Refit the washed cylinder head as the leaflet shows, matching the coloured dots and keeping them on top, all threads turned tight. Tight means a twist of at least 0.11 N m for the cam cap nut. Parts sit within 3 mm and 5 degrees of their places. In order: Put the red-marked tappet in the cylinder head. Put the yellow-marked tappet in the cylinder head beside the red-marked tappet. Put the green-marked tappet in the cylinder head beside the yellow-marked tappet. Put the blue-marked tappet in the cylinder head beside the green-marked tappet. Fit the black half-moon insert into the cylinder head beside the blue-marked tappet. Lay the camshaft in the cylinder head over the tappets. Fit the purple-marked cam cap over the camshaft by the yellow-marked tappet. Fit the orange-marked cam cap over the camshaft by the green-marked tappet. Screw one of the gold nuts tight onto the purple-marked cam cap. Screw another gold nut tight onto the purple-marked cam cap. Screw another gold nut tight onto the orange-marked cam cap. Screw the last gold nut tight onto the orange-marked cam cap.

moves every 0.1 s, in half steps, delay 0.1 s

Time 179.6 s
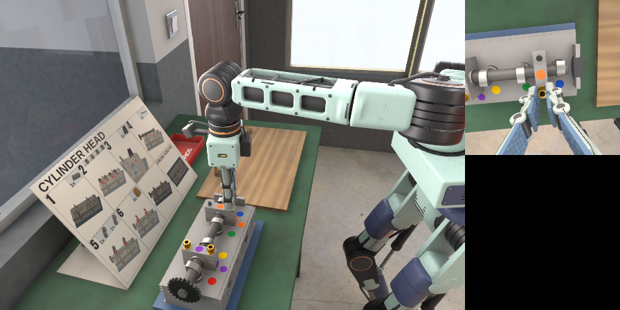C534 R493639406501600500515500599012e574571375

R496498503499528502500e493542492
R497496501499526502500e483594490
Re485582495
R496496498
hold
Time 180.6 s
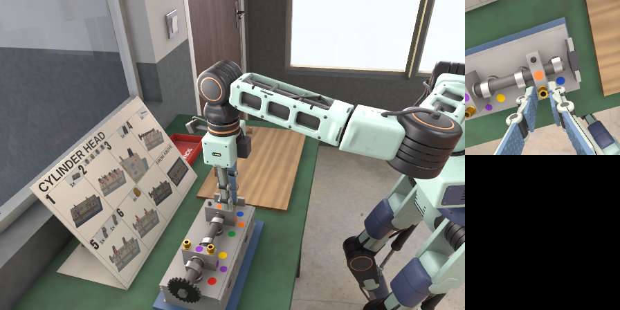C534 R493638405501600499528501596022e572584374

R500500500502400501500e502486501
R500500500502394501500
R500502500502394501500e503494499
R502500501500394500500
R500500500500394500500e502494501
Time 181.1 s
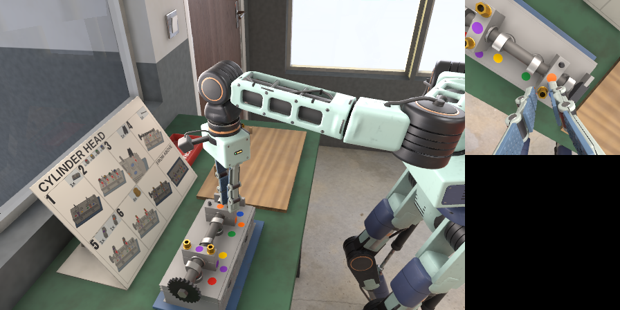C534 R493639406500600499437501578022e573579374

R500498500502394501500
R500500500502394501500e502490501
R500500500500394500500
R499500502500394500500e501488503
R500498500500394500500
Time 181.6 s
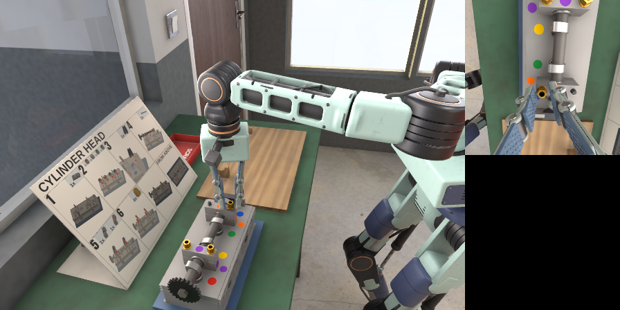C534 R493638406501600499401500489022e573576374

R500500500500394500500e504488502
R500500500500396500500e502494501
R500500500502394501500
R500500500502394501500e504484502
R502500501500394500500
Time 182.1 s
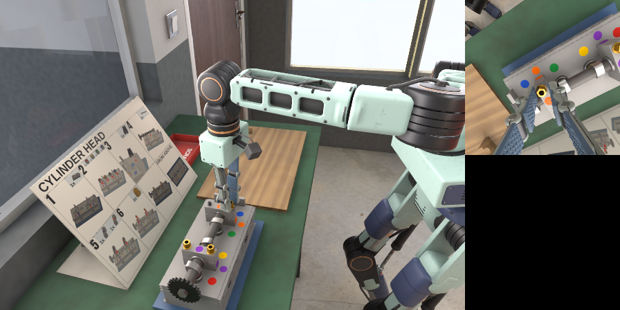C534 R493638405501600499456500410022e574573375

R500500500500394500500e500486504
R500500500500394500500
R500500500502394501500e503484504
R500500500502392501500
R500502500500392500500e502484505
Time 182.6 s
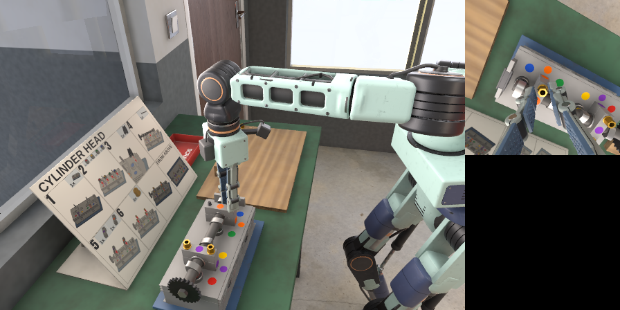C534 R493638406501600500552499415022e574568376

R500500500500394500500
R500500500500394500500e504480506
R501498498500394500500
R500500500502400501500e503480508
R500500500500438500500
